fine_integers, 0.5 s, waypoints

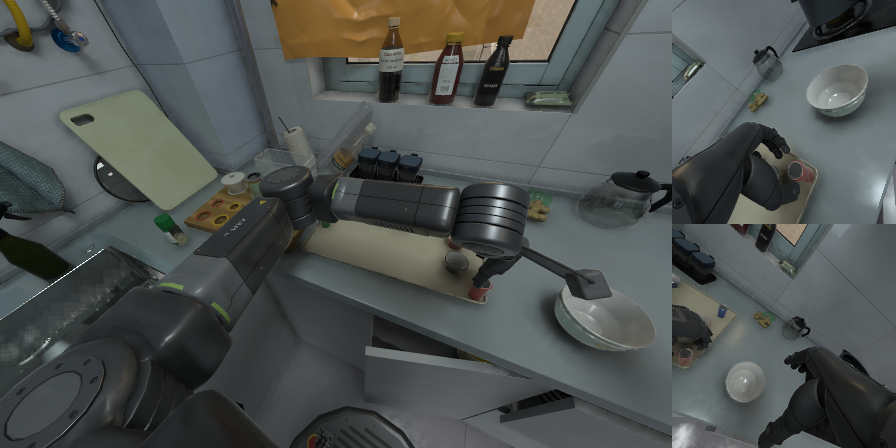R 444 -257 1054, 0 0 -100, 100 0 0, 96, tips 15 -12 123, 21 106 124, 4 106 125, -13 107 122, -28 104 102. L 481 -55 883, 0 0 -100, -91 42 0, 43, tips 15 -18 124, 23 -76 125, 6 -76 125, -10 -40 66, -22 -39 59. Base. Head 32 37. Camera 146 44 1273, 58 42 -70, 52 -85 -8
44358,-25665,105391,-22204,-22185,6,9600,1492,-1202,12307,2112,10563,12425,394,10632,12533,-1255,10667,12163,-2814,10435,10223,48111,-5492,88308,16899,-26477,41,4266,1489,-1801,12429,2337,-7574,12505,629,-7560,12495,-995,-4011,6569,-2162,-3853,5938,0,0,0,5499,6441

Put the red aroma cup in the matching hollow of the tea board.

44359,-25680,105386,-22214,-22194,6,9600,1492,-1200,12307,2112,10562,12425,393,10631,12533,-1256,10666,12164,-2815,10434,10224,48099,-5560,85267,16898,-26480,36,3802,1489,-2201,12429,2338,-7474,12505,629,-7460,12495,-997,-4012,6550,-2140,-3855,5945,9,19,-5,5494,6441
